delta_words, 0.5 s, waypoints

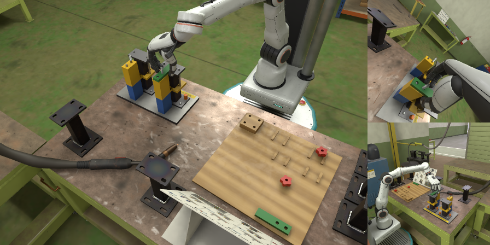R -117 759 949, 4 99 10, -82 -3 57, 42, tips 21 35 177, 34 98 178, 9 98 177, -14 57 94, -30 55 85. Base. Camera 981, -4 76 65, 100 5 0

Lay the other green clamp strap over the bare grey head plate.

R right 9 up 50 near 22 tipnear 1 ccw 4 close 1t500500500i500499500m500500500r500500500l500500499 B500500500
